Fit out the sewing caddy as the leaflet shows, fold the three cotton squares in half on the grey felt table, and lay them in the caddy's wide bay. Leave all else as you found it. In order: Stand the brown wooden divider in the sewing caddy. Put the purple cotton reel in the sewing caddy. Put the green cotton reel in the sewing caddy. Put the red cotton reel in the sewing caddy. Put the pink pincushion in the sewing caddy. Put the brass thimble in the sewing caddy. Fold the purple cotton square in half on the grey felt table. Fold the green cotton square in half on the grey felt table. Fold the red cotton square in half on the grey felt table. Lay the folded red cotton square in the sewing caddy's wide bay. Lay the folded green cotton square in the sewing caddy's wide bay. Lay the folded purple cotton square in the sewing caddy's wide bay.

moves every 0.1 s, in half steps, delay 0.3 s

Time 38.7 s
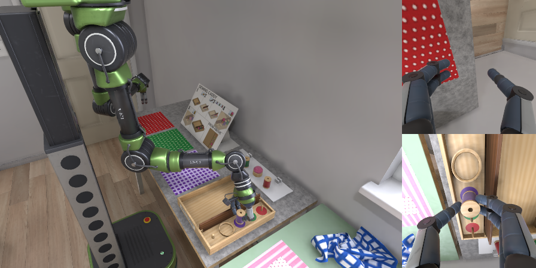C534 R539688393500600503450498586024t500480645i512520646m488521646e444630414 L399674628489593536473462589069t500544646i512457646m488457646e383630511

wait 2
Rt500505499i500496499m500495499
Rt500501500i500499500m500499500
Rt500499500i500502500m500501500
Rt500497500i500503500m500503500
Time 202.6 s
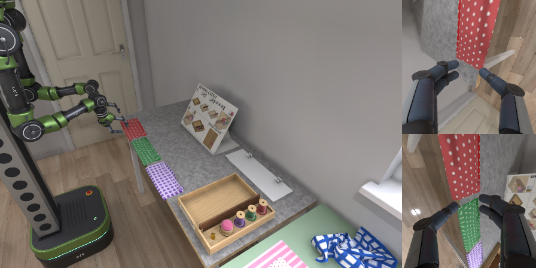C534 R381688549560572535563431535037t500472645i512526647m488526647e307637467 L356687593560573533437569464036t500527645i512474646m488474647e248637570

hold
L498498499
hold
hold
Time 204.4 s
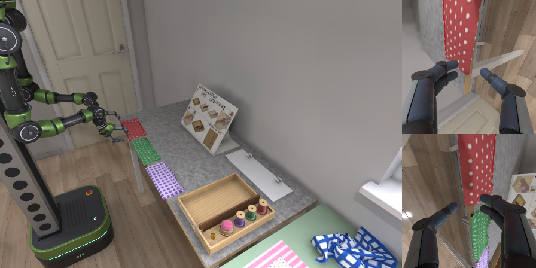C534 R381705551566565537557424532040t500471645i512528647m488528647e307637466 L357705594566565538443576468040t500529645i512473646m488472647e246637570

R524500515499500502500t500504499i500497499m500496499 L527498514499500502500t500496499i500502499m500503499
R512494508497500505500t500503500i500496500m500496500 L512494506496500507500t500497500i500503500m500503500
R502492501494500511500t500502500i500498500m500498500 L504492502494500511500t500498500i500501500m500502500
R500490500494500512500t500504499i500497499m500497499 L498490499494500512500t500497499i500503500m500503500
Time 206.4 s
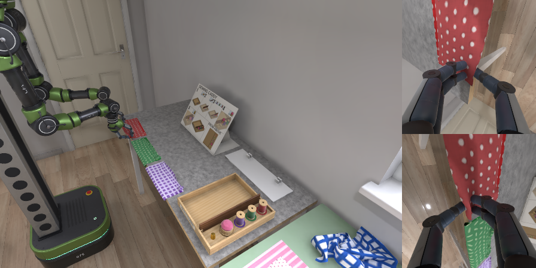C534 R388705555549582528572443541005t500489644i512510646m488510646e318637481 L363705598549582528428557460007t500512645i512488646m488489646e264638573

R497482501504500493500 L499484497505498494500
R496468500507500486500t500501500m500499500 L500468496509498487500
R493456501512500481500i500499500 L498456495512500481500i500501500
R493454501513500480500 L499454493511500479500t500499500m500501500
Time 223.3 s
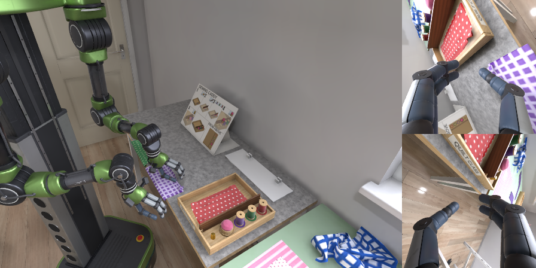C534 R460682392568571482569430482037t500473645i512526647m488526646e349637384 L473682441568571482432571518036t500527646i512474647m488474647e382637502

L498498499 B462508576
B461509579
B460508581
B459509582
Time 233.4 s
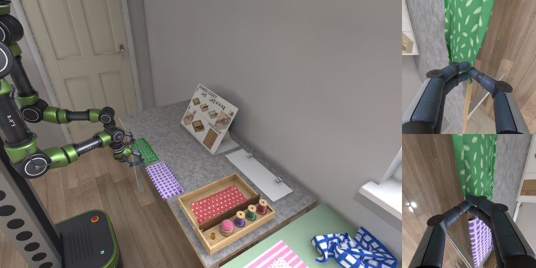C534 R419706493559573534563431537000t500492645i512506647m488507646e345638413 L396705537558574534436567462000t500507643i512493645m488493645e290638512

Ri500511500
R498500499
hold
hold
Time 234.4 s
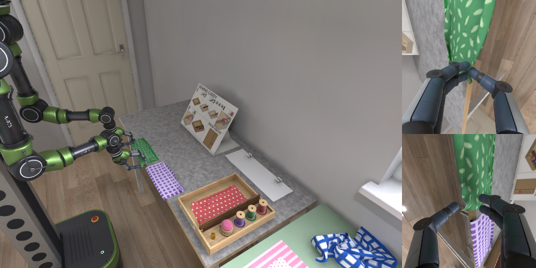C534 R418708493565566538557425533036t500473645i512526647m488526646e342637410 L395705537558574534436567462000t500507643i512493645m488493645e290638512

R527504517t500503500i500498500m500497500
R522498514500500500500t500503499m500499500
R512494506496498507500t500503500i500497500m500498500
R505492503492498512500t500501500i500499500m500500501
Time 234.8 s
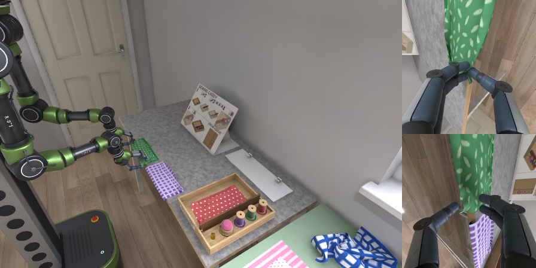C534 R421709494567563539555423532036t500473645i512526647m488526646e343638411 L395705537558574534436567462000t500507643i512493645m488493645e290638512

R500490500491500513500t500504499i500497499m500497499
R498490499490500515500t500504500i500495500m500496500
R496490498492500516500m500495500
R498488499491500518500t500503501i500496501
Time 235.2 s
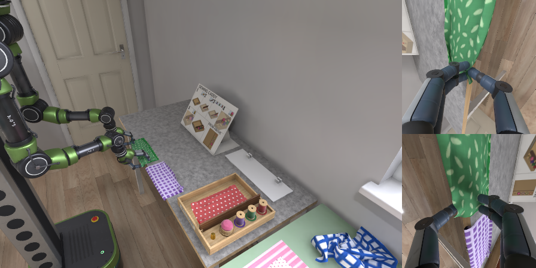C534 R424708496565565539556424533031t500476645i512524647m488525646e345638414 L396705537558574534436567462000t500507643i512493645m488493645e290638512

R498488499491500518500t500504500i500495500m500496500
R496490498489500517500t500504500i500495500m500495500
R496490498490500515500t500505500i500494500
R496490498490500515500t500504500i500495500m500496500
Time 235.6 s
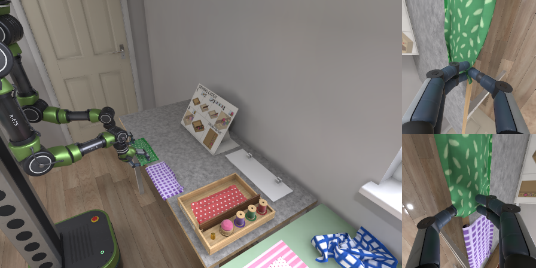C534 R423707496559572535563431536023t500480645i512519647m488520646e347638417 L395705537558574534436567462000t500507643i512493645m488493645e290638512

R496490498492500516500t500504500m500495500
Rt500501500i500499500m500498500
R498494499496500507500t500503499i500497499m500498499
Rt500501500i500499500m500498500
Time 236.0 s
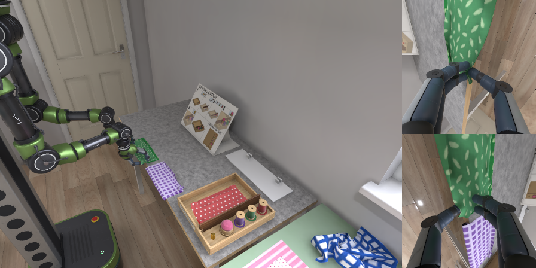C534 R423706495552579531568439540012t500485645i512513647m488516646e350638420 L395705537558574534436567462000t500507643i512493645m488493645e290638512

R498498499t500502499i500497499
Rt500504499i500497499m500497499
R498496499501500498500i500496499m500497499 L500496500
R497482501504500493500 L504482502
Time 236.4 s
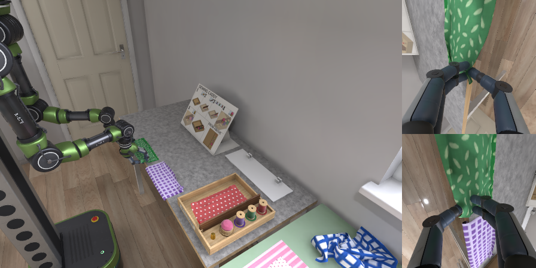C534 R423705495548583529572444542007t500488645i512511646m488512646e352637422 L395705537558574534436567462000t500507643i512493645m488493645e290638512

R496468500507500486500t500502499m500498499 L510466503500502500500
R496458500512500481500i500498500m500498500 L512454504
R496456500513500480500 L512454502
R496466498t500501500 L510464503
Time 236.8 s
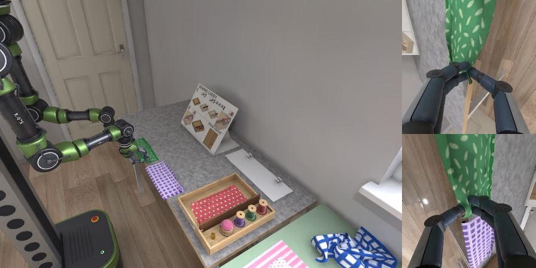C534 R423704495550582530571442541000t500491644i512507645m488509645e352637421 L396704537558574534436567462000t500507643i512493645m488493645e290638512

R498480499505500491500i500499499
Rt500502500i500499499
Rm500498499
hold
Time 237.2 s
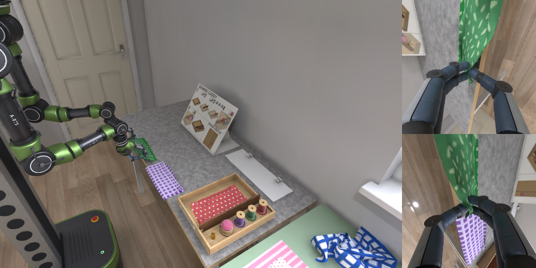C534 R422697495557575534565434538000t500492644i512506646m488508646e348638417 L398697537558574533436567463000t500507643i512493645m488493645e292638512

Ri500498500
hold
R498498499
R500484500501500498500t500502499i500498499 L498484499502500496500
R502462501503500495500 L500462500503500495500
R504430502505500491500 L504432502505500491500
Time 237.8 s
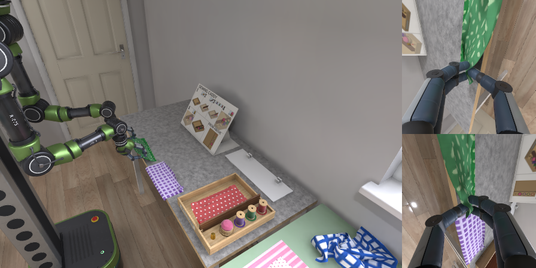C534 R422697495558574534564433537000t500492644i512506646m488508645e347638416 L398697537558574533436567463000t500507643i512493645m488493645e292638512

R504402505506502488500 L507402504508500488500
R505384512507504486500 L511384513510502485500
R503378520509510487500 L516378526509508487500
R499396538507520490500 L527396552507518490500
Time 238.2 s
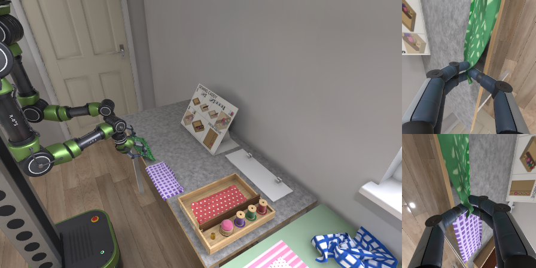C534 R423692496559573535563431537000t500492644i512506646m488508645e346638415 L398692538560573534437569464000t500507643i512493645m488493645e291638512

R493424557504532497500 L538422578504530497500
R485454576500540504500 L548450599501538503500
R482472587498544508500 L553468611500544509500
R479480593499546511500 L556476614499546511500
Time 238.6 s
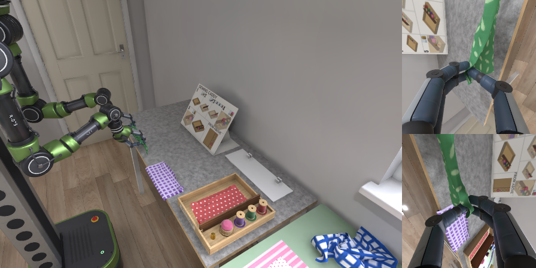C534 R424674498566567535559425531000t500493644i512506646m488508645e347638416 L401674541566567535441575469000t500507643i512493645m488493645e291638512

R478482594499548511500 L554480614499548511500
R475482595499548511500 L554480609499548511500
R475480595499548511500 L556480605499548511500
R476480598499548511500 L558482602501548512500
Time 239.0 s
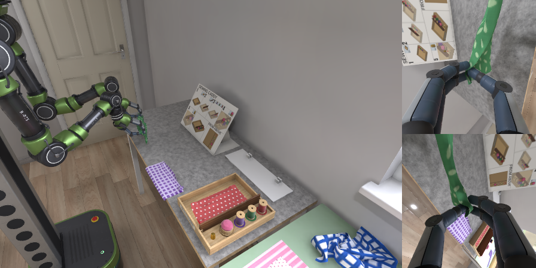C534 R422668511570569519567427516000t500493644i512506646m488508645e354637429 L410667557570569519433573484000t500507643i512493645m488493645e305637517

R479480602501546512500 L557482599501546512500
R480482595499542511500 L551484589499542511500
R483482581500536509500 L544484575500536509500
R486486558501526507500 L530488551499526506500
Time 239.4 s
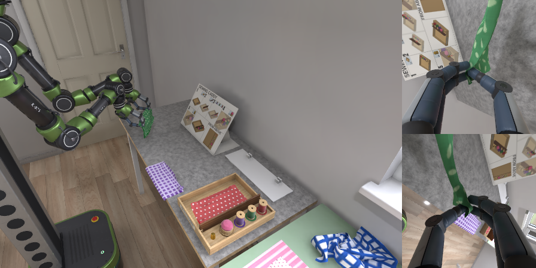C534 R418666526569573500573431498000t500493644i512506646m488508645e360631448 L419665574569573500427569502000t500507643i512493645m488493645e322631530

L516492526501516503500
L505494507
R497496501502502501500
hold
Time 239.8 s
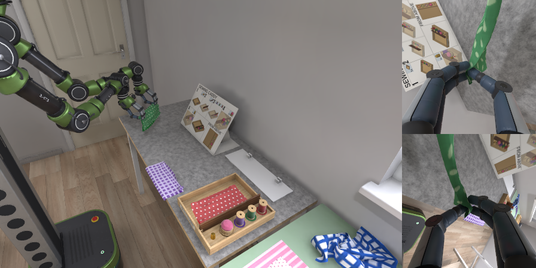C534 R416663540563576485574435483000t500493644i512506646m488508645e364622465 L427663587563576485426565517000t500507643i512493645m488493645e335622542

hold
R499500497
hold
B501499499
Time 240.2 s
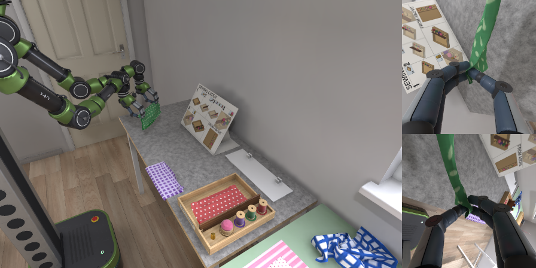C534 R415663542562577483574436480000t500493644i512506646m488508645e365621467 L428662588562576483426565520000t500507643i512493645m488493645e336621544

B504497492
B510492482
B516487470
B522482458
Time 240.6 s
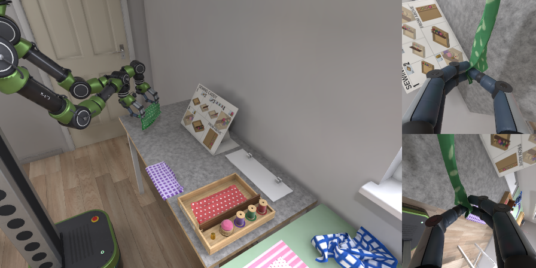C534 R415663542562577483574436480000t500493644i512506646m488508645e365621467 L428663589562576483426565520000t500507643i512493645m488493645e337621544

B527477447
B532473439
B535470432
B537467426
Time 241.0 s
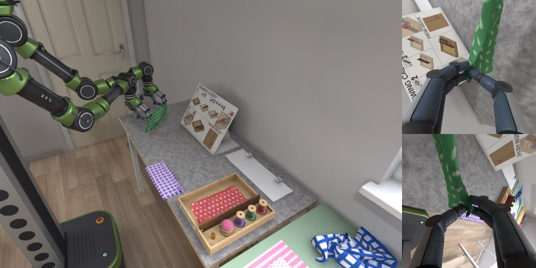C534 R429663531561577478572436474000t500493644i512506646m488508645e374621460 L446662576561576478429565526000t500507643i512493645m488493645e352620539

B539465422
B540464420
B540464420
B539465422
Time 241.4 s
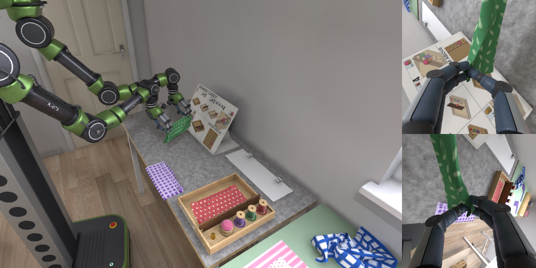C534 R461663500555577467566436460000t500493644i512506646m488508645e392621441 L486663542555576467435565540000t500507643i512493645m488493645e386620524

B538466425
R496496500 B535469430
B531472438
B527477446
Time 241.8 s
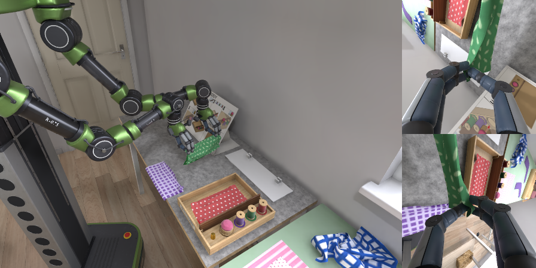C534 R490663456546577455555436446000t500493644i512506646m488508645e408621415 L524663490546576455446564554000t500507643i512493645m488493645e421621497

B523481456
B517486467
B511491479
Rm500499500 B505496490
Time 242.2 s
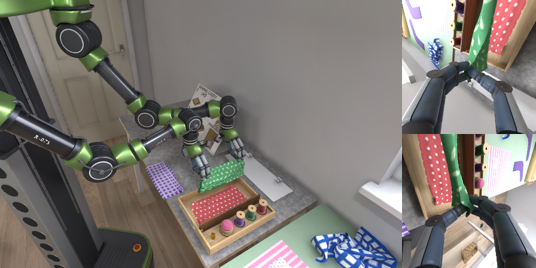C534 R504663416536577448544436437000t500493644i512506646m488507645e417621392 L544663444537577447457564563000t500507643i512493645m488493645e445621469

R495498504498500499500
hold
hold
hold
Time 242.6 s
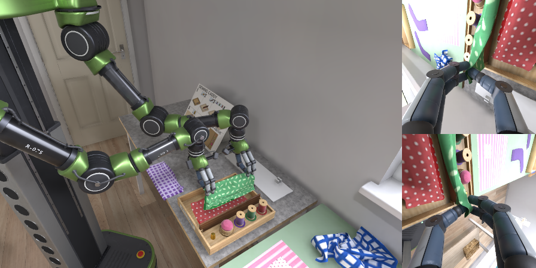C534 R508663401533577445539436434000t500493644i512506646m488507645e419621383 L549663425533577445461564566000t500506643i512493645m488493645e452621458

hold
hold
hold
hold
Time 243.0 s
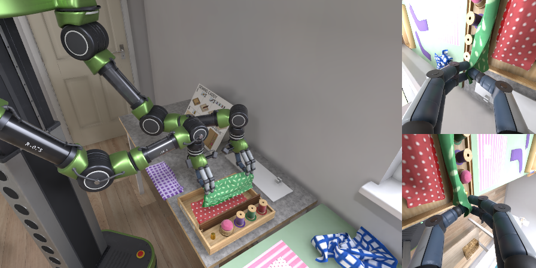C534 R507663402533576444539435434000t500493644i512506646m488507645e419621383 L549662427533576444461565566000t500506643i512493645m488493645e452621458

hold
hold
hold
hold
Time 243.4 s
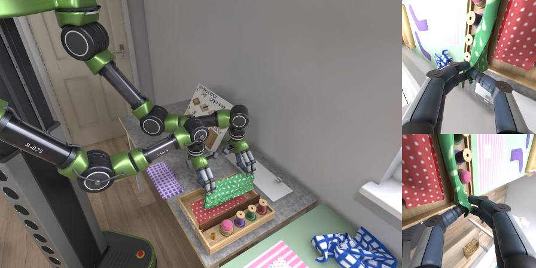C534 R507663402533576445539436434000t500493644i512506646m488507645e419621383 L549663426533576444461565566000t500506643i512493645m488493645e452621458

hold
hold
hold
R497518489502500501500 L498518487502500501500
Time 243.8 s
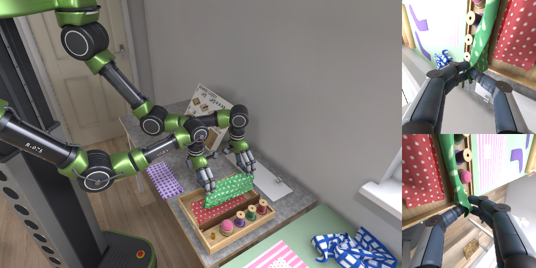C534 R507663402533576445539436434000t500493644i512506646m488507645e419621383 L549663426533576444461565566000t500506643i512493645m488493645e452621458

R497538480505502503500 L499538477505502503500
R498562474507502504500 L499562472507502504500
R499576477507502504500 L499576475507502504500
R498580487507500504500 L498580487507500504500
R493578501505500503500 L495578497505500503500
